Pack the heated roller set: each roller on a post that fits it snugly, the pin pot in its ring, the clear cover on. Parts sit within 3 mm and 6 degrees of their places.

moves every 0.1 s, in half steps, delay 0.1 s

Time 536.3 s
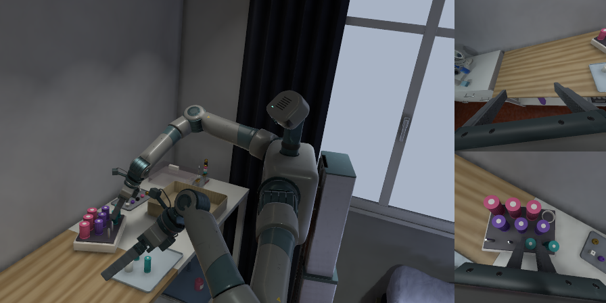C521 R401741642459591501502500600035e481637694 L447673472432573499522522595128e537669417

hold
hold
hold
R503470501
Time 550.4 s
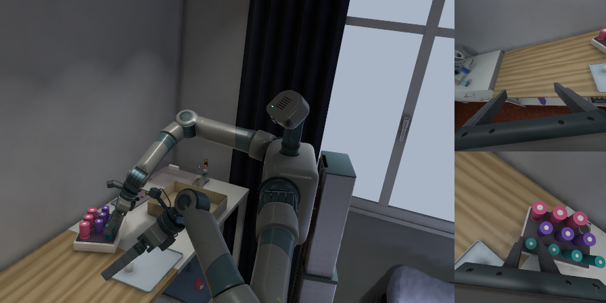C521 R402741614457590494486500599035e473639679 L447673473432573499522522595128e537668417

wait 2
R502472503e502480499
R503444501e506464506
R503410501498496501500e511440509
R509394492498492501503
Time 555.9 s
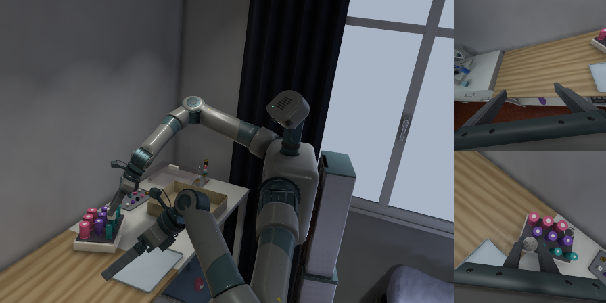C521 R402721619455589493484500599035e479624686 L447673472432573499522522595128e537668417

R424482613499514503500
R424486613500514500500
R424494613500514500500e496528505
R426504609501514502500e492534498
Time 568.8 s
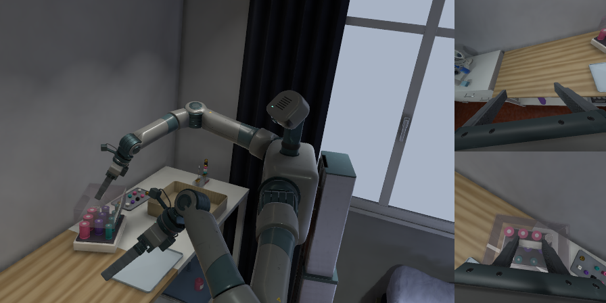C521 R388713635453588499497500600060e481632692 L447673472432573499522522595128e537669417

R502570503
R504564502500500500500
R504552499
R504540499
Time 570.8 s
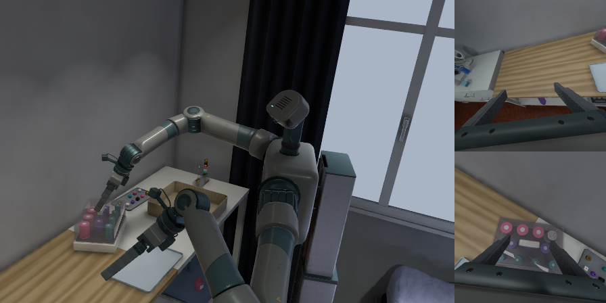C521 R390720635453588499497500600108e480636692 L446673472432573499522522595128e537668417

R597440505
R603452504500500500506
R593466503e534470537
R573476502e527474526
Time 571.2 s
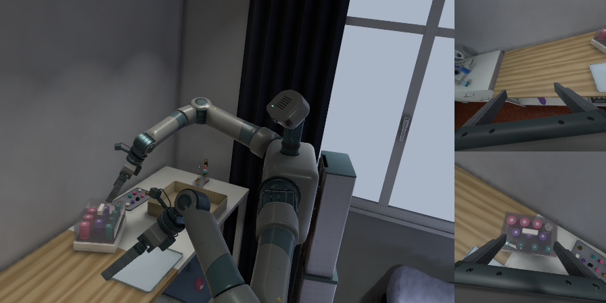C521 R404708636452588499498499600128e487628701 L447673473432573499522522595128e537668417

R544486502
R523494502
hold
hold
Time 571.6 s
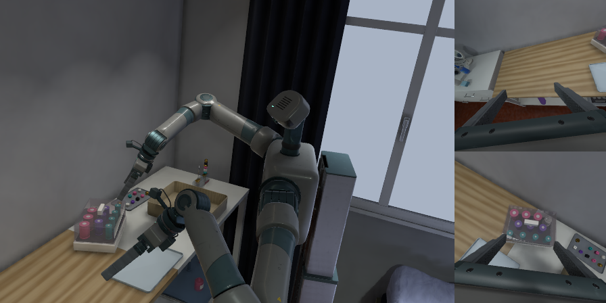C521 R413705636452588499497499600128e491624704 L447673472432573499522522595128e537668417

hold
hold
hold
hold
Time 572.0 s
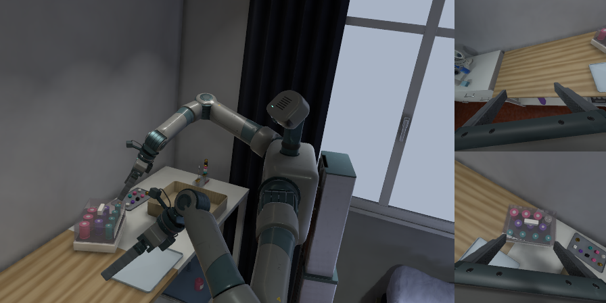C521 R413705636453588499498499600128e491624704 L447673472432573499522522595128e537668417

hold
hold
hold
hold
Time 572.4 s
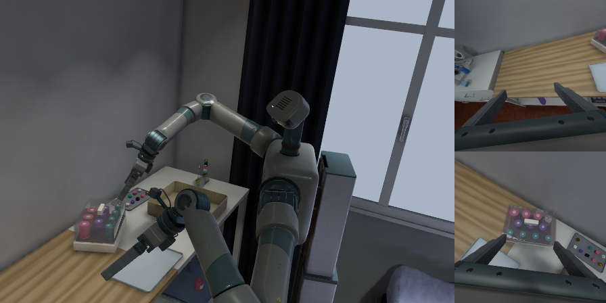C521 R413705636453588499498499600128e491624704 L447673472432573499522522595128e537668417

done
